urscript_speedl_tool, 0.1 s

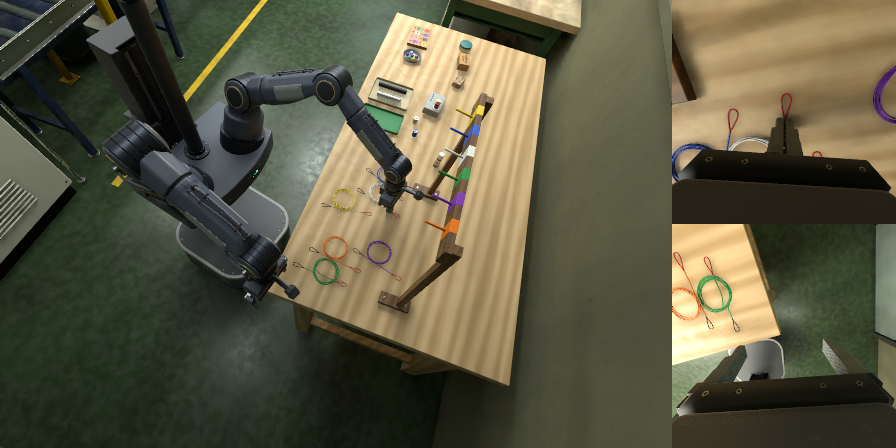R -100 900 250, 0 100 0, -53 0 -85, 110. L 292 1067 595, 11 99 -8, -59 0 -81, 1. Camera 1080, 8 89 44, 100 -9 0

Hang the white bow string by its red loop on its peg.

speedl(in_tool([0.005, -0.001, 0.003, 0.00, 0.00, 0.00]), a=5) # right
rq_move(0) # right
speedl(in_tool([-0.004, 0.006, -0.147, 0.08, 0.23, 0.02]), a=5) # left
rq_move(255) # left
